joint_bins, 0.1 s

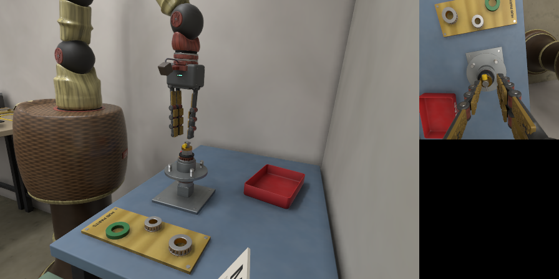R joints 34 11 28 98 1 43 -95, 469 -293 213, 0 2 -100, -87 49 1, 32. Torso joints 288. Base. Camera 522 -940 378, 3 96 -28, 100 -2 6

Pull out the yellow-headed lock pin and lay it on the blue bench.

130 130 128 126 128 128 123 62 128 128 128 128
